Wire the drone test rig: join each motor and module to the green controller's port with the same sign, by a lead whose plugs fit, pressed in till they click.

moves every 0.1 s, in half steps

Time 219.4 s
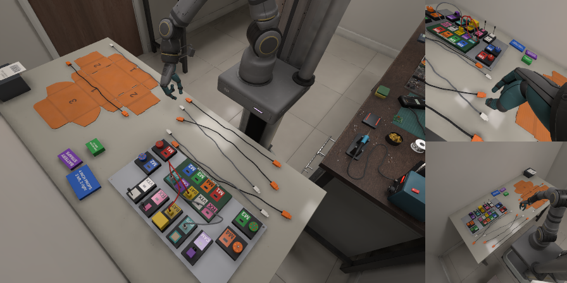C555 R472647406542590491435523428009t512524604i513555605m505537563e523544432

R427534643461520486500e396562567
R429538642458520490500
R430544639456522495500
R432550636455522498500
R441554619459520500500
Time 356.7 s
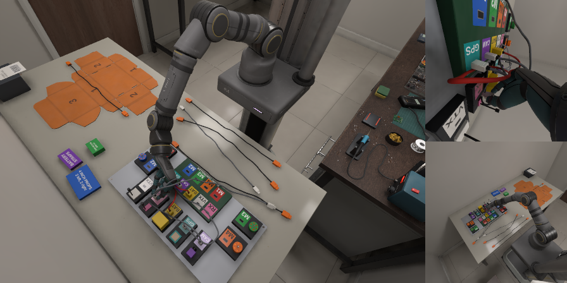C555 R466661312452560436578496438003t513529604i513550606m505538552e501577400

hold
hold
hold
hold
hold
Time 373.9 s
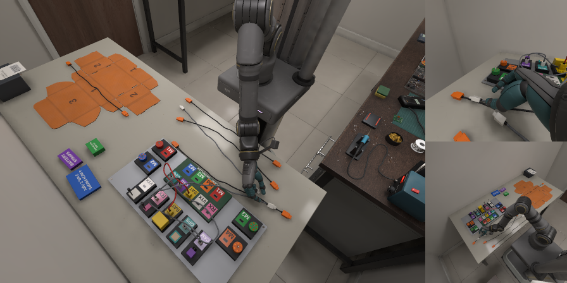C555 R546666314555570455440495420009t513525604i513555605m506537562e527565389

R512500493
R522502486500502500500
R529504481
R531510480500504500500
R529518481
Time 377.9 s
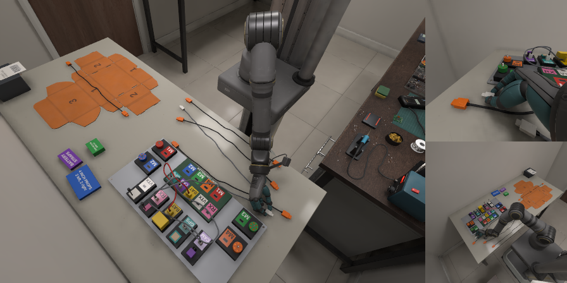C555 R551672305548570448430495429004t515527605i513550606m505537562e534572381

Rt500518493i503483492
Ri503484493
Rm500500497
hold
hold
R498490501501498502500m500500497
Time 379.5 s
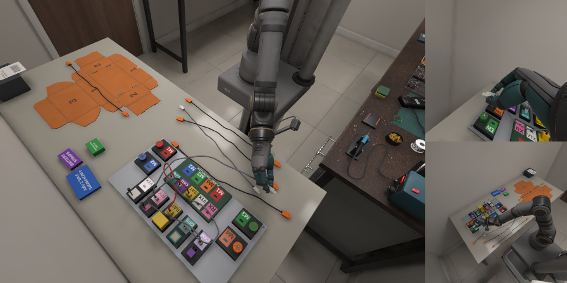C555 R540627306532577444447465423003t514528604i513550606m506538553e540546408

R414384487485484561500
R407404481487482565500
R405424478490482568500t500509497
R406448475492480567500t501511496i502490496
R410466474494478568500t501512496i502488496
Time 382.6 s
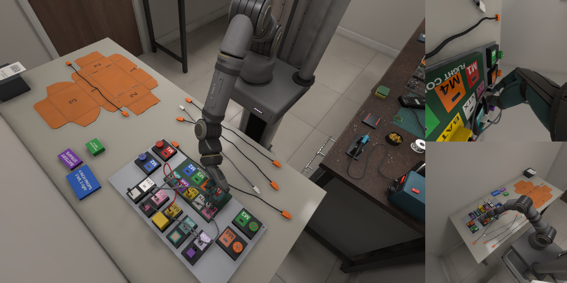C555 R506661306459571442579496439003t515529604i513550606m506538553e525565389

R497512497507488497500
R491508493
R486504488
R479500483
R477498477
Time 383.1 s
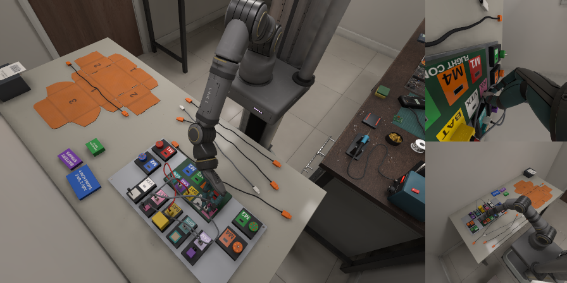C555 R503663303463573442582496443003t515529604i513550606m506538553e523568388

R476498475500498500500
R477500477
R480500480
R485500485
R490500491
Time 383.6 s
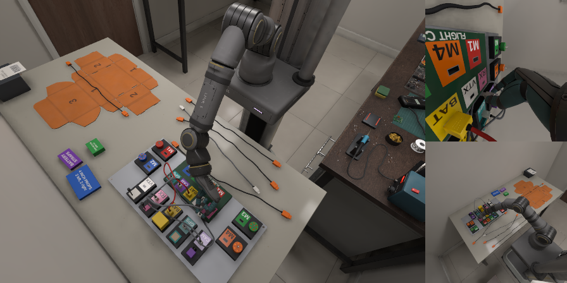C555 R499663299463573442582496443003t515529604i513550606m506538553e521571386

hold
R503496503
R512494508t501507497
R521492513
R527492517
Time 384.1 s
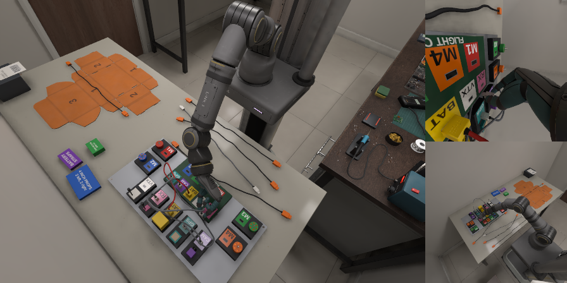C555 R501662300463573442582496443003t515529604i513550606m506538553e522570387

R524492516
R522492515
hold
R507496506
R503498503
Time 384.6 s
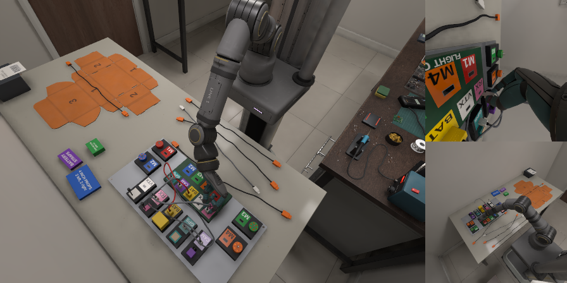C555 R505661302463573442582496443003t516529604i513550606m506538553e523567388

hold
hold
hold
R498502501502498499500
R499504503502496499500
R499506503
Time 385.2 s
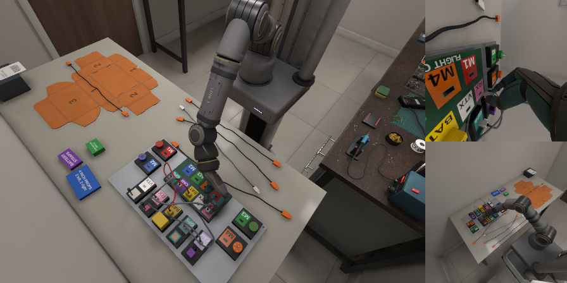C555 R505661302464573442583497444003t516529604i513550606m506538553e523568388

R501506502
R500506500
R500506500
R498508501497502497500
R496508502496504495500
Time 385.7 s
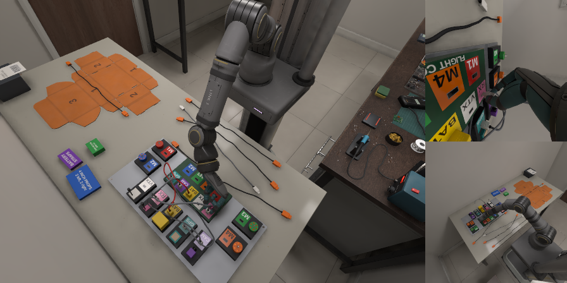C555 R505663302465573442583496445003t516529604i513550606m506538553e523569387

hold
Rt500509498i501490497
Rt501510498i502488496
Rt501512497i502486495
Rt502514495i503485494
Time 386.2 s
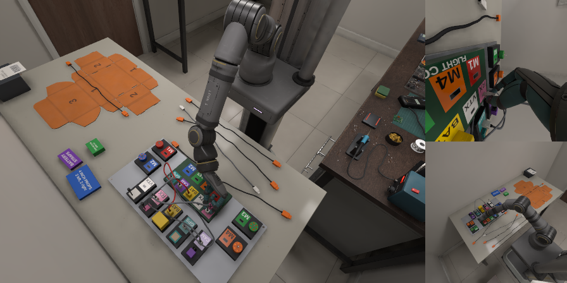C555 R505663302465573441582494443002t515529604i513550606m506538553e522569387

Rt502515494i503483493
Rt502516494i503482493
hold
hold
hold
R500508500497510499500t503521491i505477489
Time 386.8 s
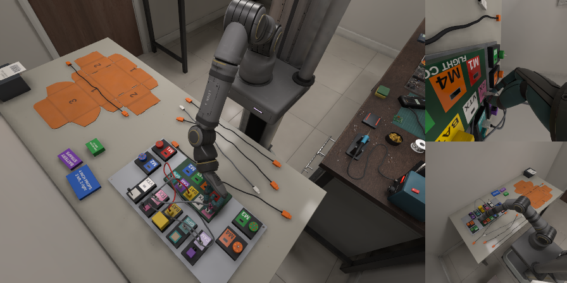C555 R505663302465573441582494443001t515530604i513550606m506538553e522569387

R498512501496516500500t503522490i505476488
R497514503494518496500
R493514505492512492500t504523490i505476488
R492514506493506490500
R492514506494502492500
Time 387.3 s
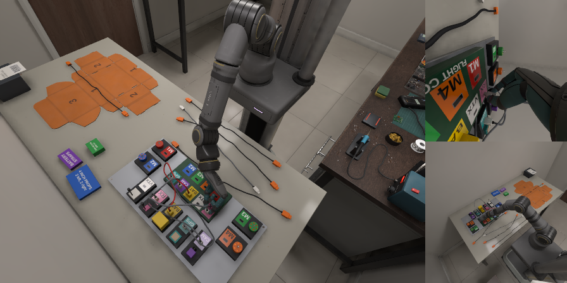C555 R505664302462571441576488437001t514531604i513550606m506538553e522570387

hold
hold
R497510499505500502500
R499510498507500506500
R499510498507500506500
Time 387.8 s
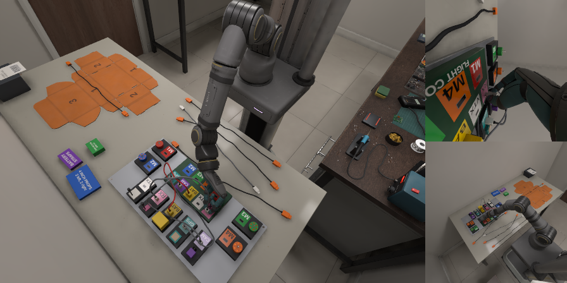C555 R505664302463571440576487437001t514531604i513550606m506538553e521570387

R497510499
R496510502502502499500
R494510502498502494500
R495510504
hold
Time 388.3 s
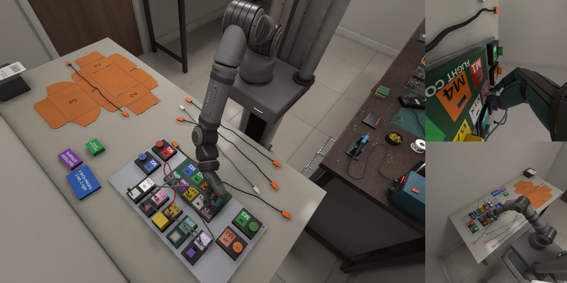C555 R505665302463571440576487436001t514531604i513550606m506538553e521570387

R496510502503500501500t505521491
R497510499506500504500
hold
hold
hold
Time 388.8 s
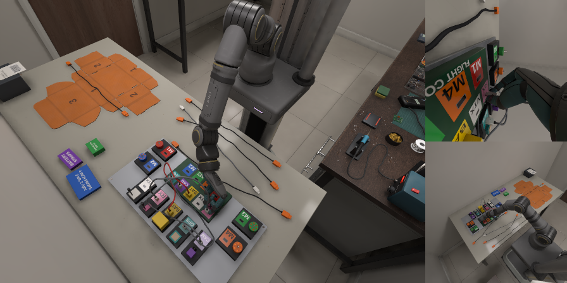C555 R505665302462571441576489436001t514531604i513550606m506538553e522570387

hold
hold
hold
hold
R497508499
R499506498t506521490
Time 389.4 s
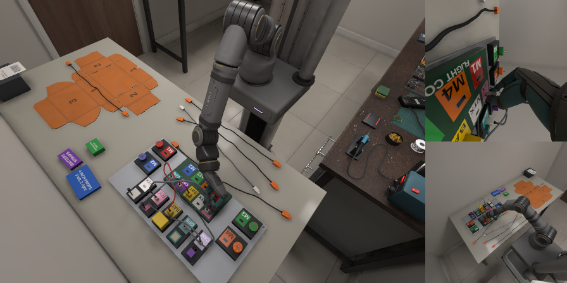C555 R505665302462571441576489436001t514531604i513550606m506538553e522570387

R500504496
R500504496t504516494i503481492
R500504496t501506498i501494498
Rt499500500i497501500
Rt500499500i493502500
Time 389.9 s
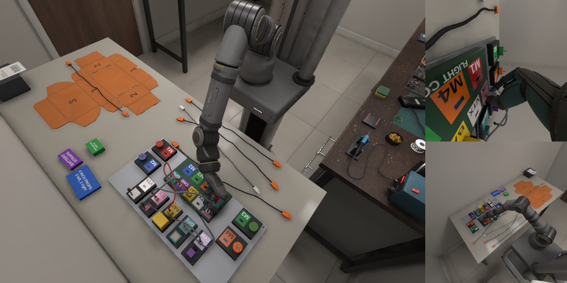C555 R505665302462572442576489436003t513529604i515552606m506538553e522570387

Rt501498500i498501500
Rt501498500i499502500
Rt500496500i498504499m500499501
Rt500495500m500499504
Rt499496500m500499506
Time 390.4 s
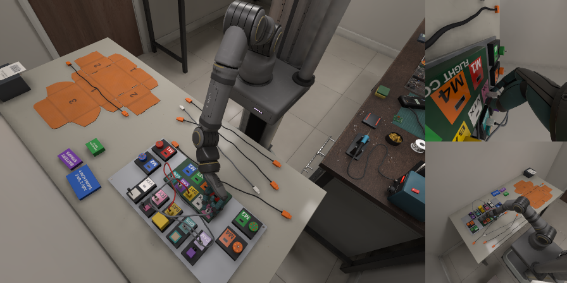C555 R505665302462572442576489436009t514524604i512556605m506537555e522570387

Ri500501500m500500503
R498498501m500498504
R498492501i500499500m500499503
R498484501m500499503
R498478501499496498500
